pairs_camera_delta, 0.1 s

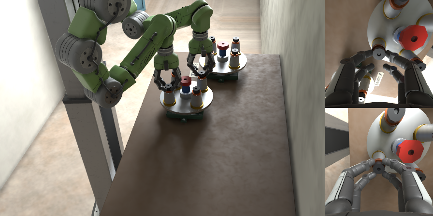R 24 -87 1402, 8 78 62, 100 -7 -4, 15, tips 18 -16 146, 18 15 146, -18 15 146, -18 -14 147. L 158 -156 1471, 8 78 63, -100 9 1, 25, tips 19 20 147, 18 -21 148, -18 -18 147, -18 18 147. Base. Camera 960, -8 -78 -63

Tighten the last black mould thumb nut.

R: position x=+0 y=+0 z=+0 rotation rx=-1.5 ry=-13.9 rz=-11.2 grip=+7 thumb thumb_x=+0 thumb_y=-3 thumb_z=+0 index index_x=+0 index_y=+4 index_z=+0 middle middle_x=+0 middle_y=+3 middle_z=+0 ring ring_x=+0 ring_y=-5 ring_z=+0 | L: position x=+1 y=+0 z=+0 rotation rx=+0.5 ry=+1.4 rz=+0.7 thumb thumb_x=+0 thumb_y=+0 thumb_z=-1 index index_x=+0 index_y=+0 index_z=-1 middle middle_x=+0 middle_y=+5 middle_z=+0 ring ring_x=+0 ring_y=-5 ring_z=+0 | base forward=+0 left=+0 turn_left=+0.0
